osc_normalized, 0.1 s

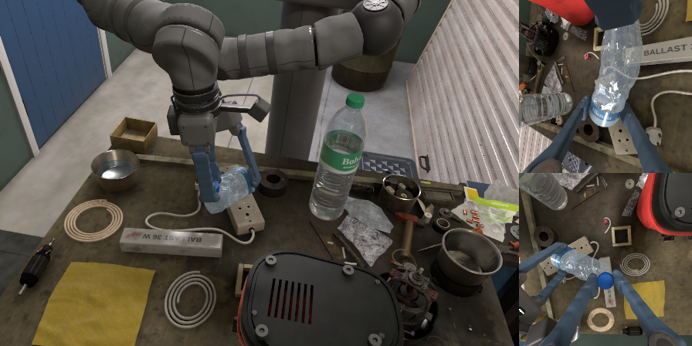R 595 -141 176, -1 11 -99, 99 13 1, 29. L 473 -105 84, 24 43 -87, -5 -89 -46, 56. Camera 1093 -38 648, -76 -3 -65, -12 99 9

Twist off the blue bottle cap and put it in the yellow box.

[0.000, 0.000, 0.000, 0.004, -0.037, 0.320, 0.69, 0.000, 0.000, 0.000, 0.000, 0.000, 0.000, 0.22]
